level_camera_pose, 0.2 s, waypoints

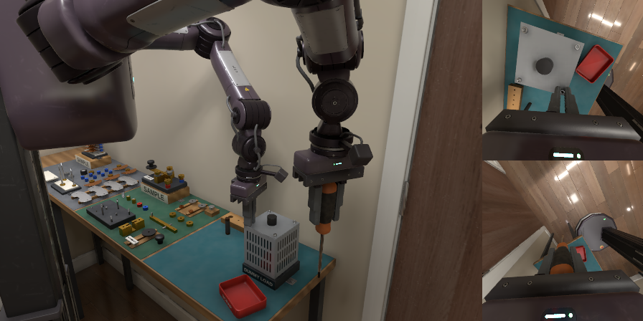R 144 314 548, 0 100 0, -94 0 -34, 29. L 16 479 814, 0 100 0, -51 0 -86, 8. Base. Camera 647, 0 36 93, 100 1 0
R536578387500600500406500466029 L504620454500600500449500414008 B500500500

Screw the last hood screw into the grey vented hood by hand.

R536578387500600500406500466000 L504620454500600500416500446000
